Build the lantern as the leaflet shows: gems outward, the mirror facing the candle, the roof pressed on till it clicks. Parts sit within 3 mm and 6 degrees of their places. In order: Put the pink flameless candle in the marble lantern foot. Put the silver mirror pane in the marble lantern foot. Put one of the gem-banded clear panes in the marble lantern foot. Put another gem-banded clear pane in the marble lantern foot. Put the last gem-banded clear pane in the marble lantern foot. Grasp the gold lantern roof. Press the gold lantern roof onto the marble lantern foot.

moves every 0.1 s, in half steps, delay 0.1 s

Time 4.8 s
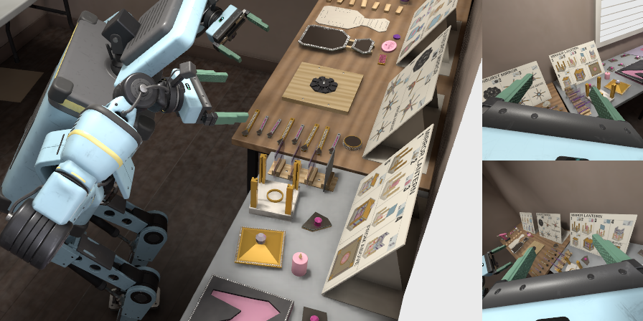C543 R499678495586533540536517408110e414689413 L511711602575516435436543437110e444757686

hold
B500501497
B499502488
B498504475
B497507462
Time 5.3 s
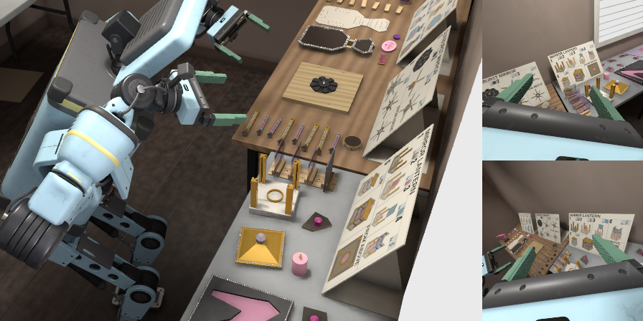C543 R498678493587533538534517407110e412689413 L512711599573516434434543438110e446757685

B497509451
B496511442
B496513434
B495514428
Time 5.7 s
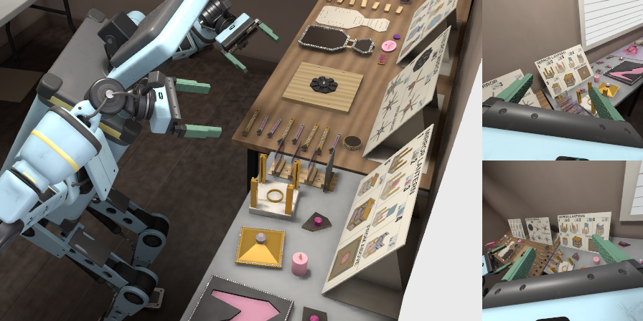C543 R487678482591533524519517403110e391689416 L516711585562516423426543449110e463757681

B495514424
B495514422
B496514423
B496514426
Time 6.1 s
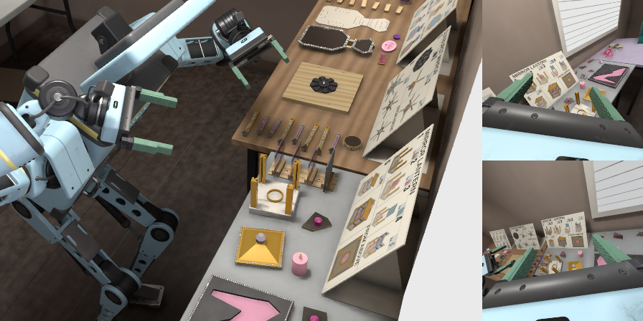C543 R466678469594533502497517402110e359689426 L519711563543516411416543467110e488757668

B496513431
B496512437
B496510445
B497508455
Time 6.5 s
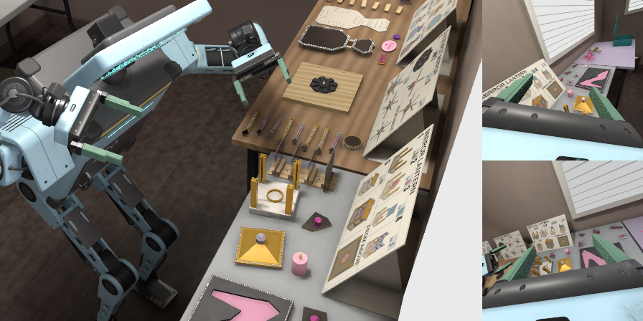C543 R447678462593533483477517404110e333689442 L517711543524516404411543485110e509757652

B498506467
B498504479
hold
hold
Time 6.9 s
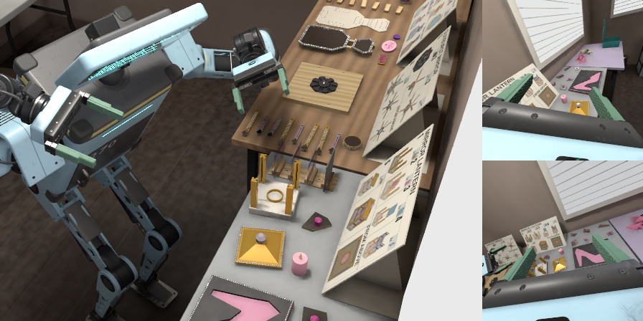C543 R438678461591533475468517407110e320689453 L515711535515516402410543493110e519757642

hold
hold
hold
hold
L505508487502498501460
